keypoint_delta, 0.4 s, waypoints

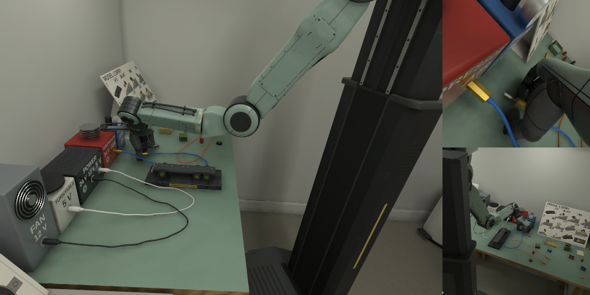R -267 505 856, 9 100 1, -14 0 99, 18, tips 22 30 128, 23 81 130, 7 53 89, -13 49 79. Base. Camera 1263, 4 46 89, 100 -9 0

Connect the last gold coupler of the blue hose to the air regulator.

R501495500499499504500499495t500501500i499501502m500500500r500499500 B500500500
